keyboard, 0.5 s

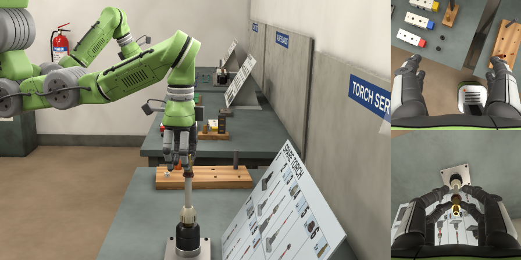R -31 346 987, 0 100 -1, 24 0 97, 23, tips 18 -19 147, 18 20 147, -18 14 146, -18 -14 146. L -189 267 1747, 44 89 14, 30 0 -95, 126, tips 18 74 147, 18 -74 147, -18 -74 147, -18 74 147. Base. Camera 1363, 0 26 97, 100 -1 0

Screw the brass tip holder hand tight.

R> d12 w12 e59 x1
